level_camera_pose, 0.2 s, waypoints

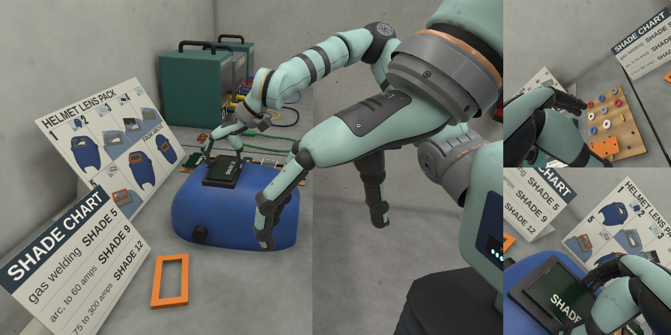R -55 338 633, 0 100 -4, -99 0 16, 57, tips 13 3 105, 18 73 106, 3 73 105. L 64 160 200, 0 100 0, 98 0 19, 81, tips 13 10 103, 18 -89 104, 3 -90 105. Base. Camera 497, 1 48 88, 100 -3 0
R486585408500600496401500516057t500500500i500500500m500500500 L516540300500600500598500519081t500500500i500500500m500500500 B500500500

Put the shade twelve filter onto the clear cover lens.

R486584408500600497401500516057i500502500m500501500 B500501500
